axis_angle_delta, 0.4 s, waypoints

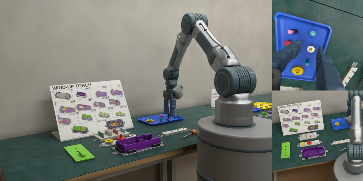R 563 -201 845, -5 1 -100, -98 18 5, 49. Base. Camera -561 1013 1245, 76 -63 -15, -64 -77 -2

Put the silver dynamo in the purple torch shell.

position: 0.7 0.1 -2.8; rotation: -0.23 -0.97 0.01 0.1; gripper: 3.9
base: 0.0 0.0 0.0
